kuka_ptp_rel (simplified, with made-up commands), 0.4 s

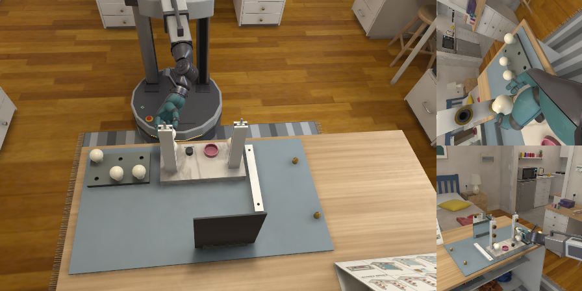R joints -10 78 105 119 32 19, 805 42 163, 99 13 0, 10 -71 -70, 55, tips 15 12 122, 24 83 123, 7 82 123, -8 32 78, -18 32 70. Torso joints 638. Base. Camera 1414 148 973, -56 6 -83, 4 100 5

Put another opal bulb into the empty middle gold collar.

PTP_REL {A1 3.18, A2 -2.42, A3 -29.6, A4 -27.59, A5 -6.17, A6 9.75}
GRIP(70.6)
SET_thumb({thumb_x 0.0, thumb_y -4.9, thumb_z 0.0})
SET_index({index_x 0.0, index_y 5.1, index_z 0.0})
SET_middle({middle_x 0.0, middle_y 4.6, middle_z 0.0})
